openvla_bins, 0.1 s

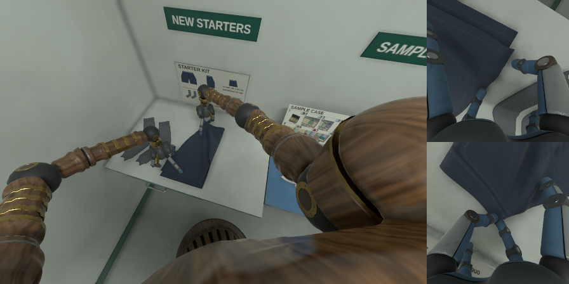R -57 -153 1184, 0 56 83, -96 -25 16, 0, tips 0 -13 177, 116 0 177, 0 5 180, -116 0 177. L -311 114 1018, 1 55 83, -63 65 -42, 89, tips 0 54 179, 146 0 157, 0 -55 179, -146 0 157. Base. Head -22 56. Camera 1738, 0 -55 -83

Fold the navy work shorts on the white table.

128 128 128 128 128 128 0 128 128 128 128 128 128 128 128 128 128 128 128 128 128 128 128 128 128 117 128 128 128 128 128 128 128 128 128 128 128 128 128 128 128 128 128
